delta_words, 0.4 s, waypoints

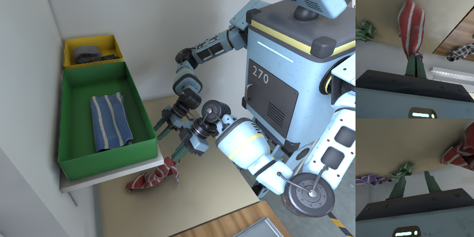R -78 661 676, -66 71 -25, 35 0 -94, 50. L 2 571 468, -58 79 -19, 31 0 -95, 2. Base. Camera 1553, 1 65 76, 100 -1 0

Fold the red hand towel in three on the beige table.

R right 0 L right 14 up 77 near 11 ccw 1 tipleft 1 close 2 B500500500
